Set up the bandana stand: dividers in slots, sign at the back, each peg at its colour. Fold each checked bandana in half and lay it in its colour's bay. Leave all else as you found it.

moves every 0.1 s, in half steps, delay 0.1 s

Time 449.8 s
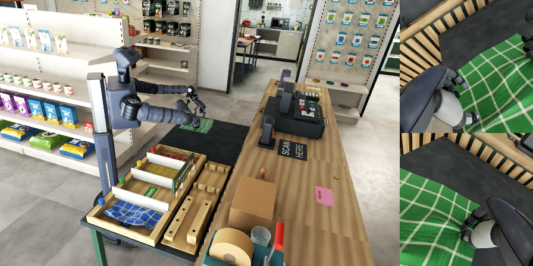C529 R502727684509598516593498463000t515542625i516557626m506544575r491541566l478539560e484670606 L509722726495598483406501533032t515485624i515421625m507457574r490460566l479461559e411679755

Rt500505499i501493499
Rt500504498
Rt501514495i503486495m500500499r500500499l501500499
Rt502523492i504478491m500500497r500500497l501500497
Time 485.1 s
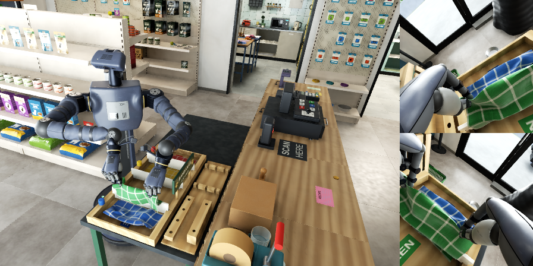C529 R416697481521598497486500401000t514543625i517554626m507545563r490543556l478542551e328646513 L453698465493600502533500594000t508459624i518451625m506455563r490457556l478458551e484667561

R509506525 L506510520499500498500
R510506527 L507508522e522502520
R512510529 L507510522500500498500
R510512527 L509510525500500498500
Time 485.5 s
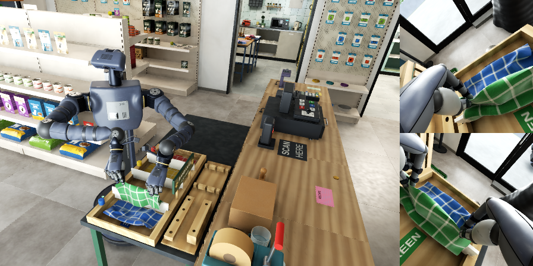C529 R417699487521598497486500401000t514543625i517554626m507545563r490543556l478542551e329647513 L455700469495600501533500594000t508459624i518451625m506455563r490457556l478458551e488668565

R508514527 L509510525
R509512525 L507506522
R509512523 L506506520500500498500
R507508516 L505506515
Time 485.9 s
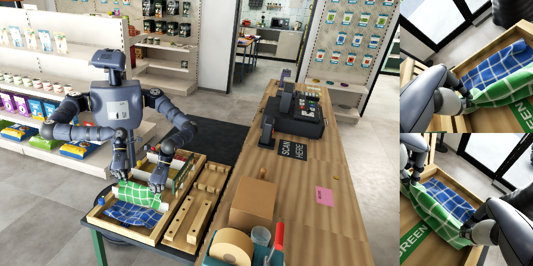C529 R419701492521598497486500401000t514543625i517554626m507545563r490543556l478542551e332649513 L456702474496600501533500594000t508459624i518451625m506455563r490457556l478458551e492670569

R502504509 L504504509
R501502504
hold
L500498500
